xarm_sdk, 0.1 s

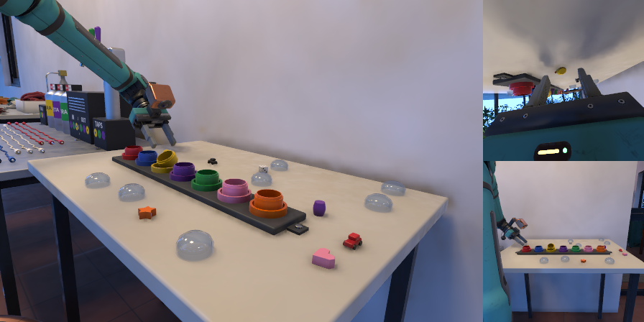R 620 -39 33, -17 -72 -68, 97 -23 0, 54. Camera 0 -680 191, 84 50 -23, 52 -86 4
arm.set_servo_cartesian([620.2, -39.0, 32.9, 179.9, 47.3, 76.5])
arm.set_gripper_position(420)

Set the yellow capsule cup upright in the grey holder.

arm.set_servo_cartesian([620.3, -41.5, 42.4, 180.0, 35.8, 76.5])
arm.set_gripper_position(450)
